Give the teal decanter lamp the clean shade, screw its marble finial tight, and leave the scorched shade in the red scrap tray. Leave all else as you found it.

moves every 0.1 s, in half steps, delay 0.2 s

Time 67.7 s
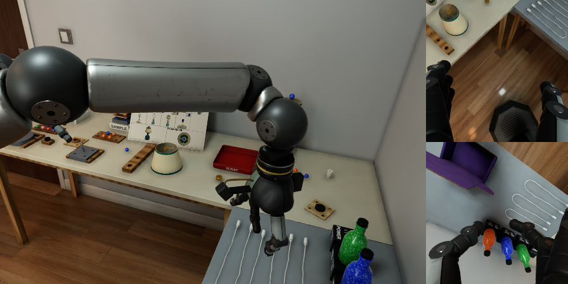C528 R531605358501600500469500595037t500472645i523598633m500526647r477598633e452532346 L393608465553582521537500407126t500576645i523426647m500426647r477426647e292517475

B519497507
B523496509
B527496512
Ri500504496r500504496 B530495513
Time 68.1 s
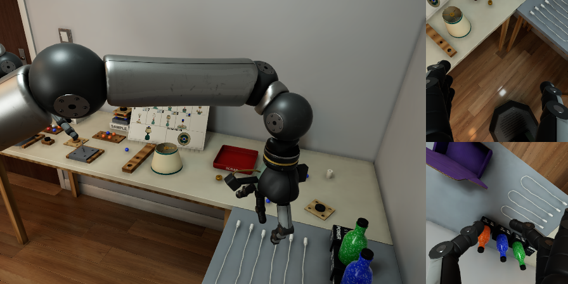C528 R537606368500600500467500594037t500472645i523598633m500526647r477598633e458532355 L396608472553582522539500408126t500576645i523426647m500426647r477426647e295517480

B534495515
B538494516
B541494517
Ri500504496r500504496 B545493519
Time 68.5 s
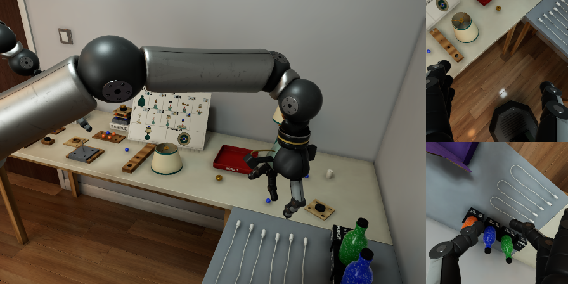C528 R548605391501600500462500593037t500472645i523598633m500526647r477598633e468532371 L402608488552582525544500410126t500576645i523426647m500426647r477426647e300517490

B547493520
B549492521
B553492523
Ri500504496r500504496 B554492523
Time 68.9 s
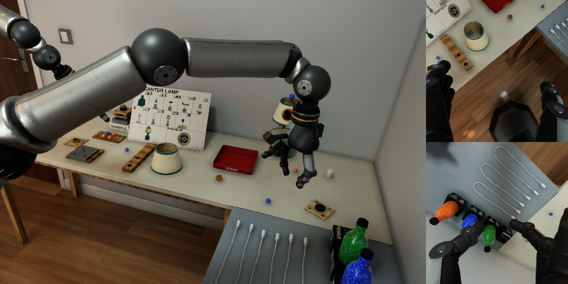C528 R559606417500600500457500590037t500472645i523598634m500526647r477598634e482532395 L409608506550582528548500412126t500576645i523426647m500426647r477426647e307517503

B555492523
L496498501 B556491524
B559491525
B560491526
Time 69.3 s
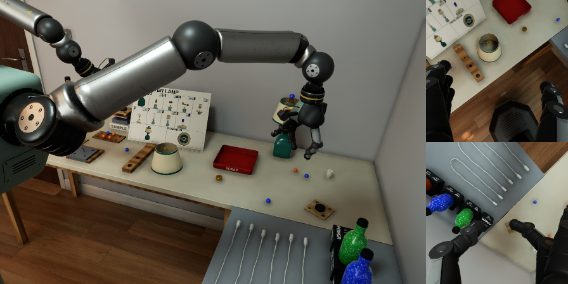C528 R573606456500600500450500587037t500472645i523597634m500526647r477597634e496532424 L416608532548582532555500417126t500576645i523426647m500426647r477426647e313517520

Ri500504497r500504497 B560492525
B559491525
B558491525
Ri500504496r500504496 B558491525
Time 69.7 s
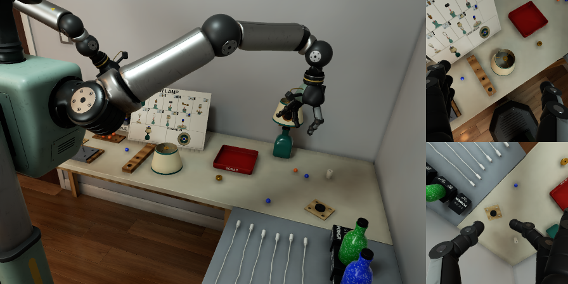C528 R582606490500600500445501583037t500472645i523598633m500526647r477598633e509532456 L420608556545582534561500421126t500576645i523426647m500426647r477426647e319517538

B557492524
Ri500504497r500504497 L498500500 B554492523
B552492522
B551492522
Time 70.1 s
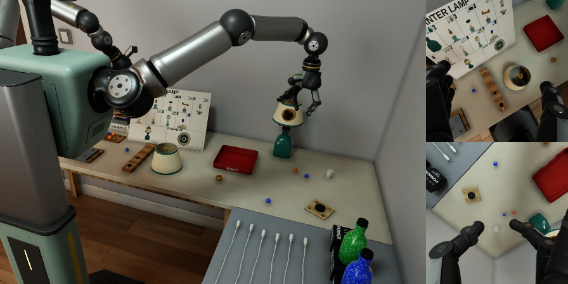C528 R589606527500600500439500579037t500472645i523599632m500526647r477599632e519532488 L423608580543582538566500425126t500576645i523426647m500426647r477426647e324516555

Ri500501499r500501499 B548493521
B546493520
B543494518
B540494517
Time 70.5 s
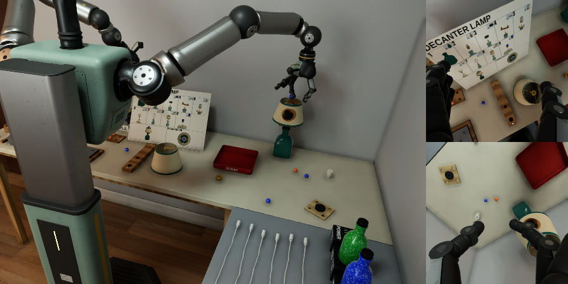C528 R593606559500600500434500575037t500472645i523603629m500526647r477603629e525532516 L424608602540582541571500430126t500576645i523426647m500426647r477426647e327516571

B536494515
B531495513
B528496512
B524496510
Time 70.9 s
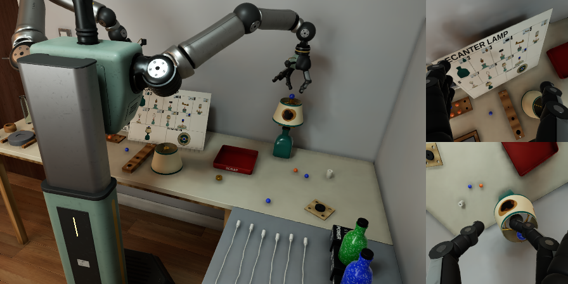C528 R595606583500600500430500572037t500472645i523602629m500526647r477602629e529532537 L424608618538582542574500433126t500576645i523426647m500426647r477426647e328516582

B519496508
B515497507
B511498505
B507499503
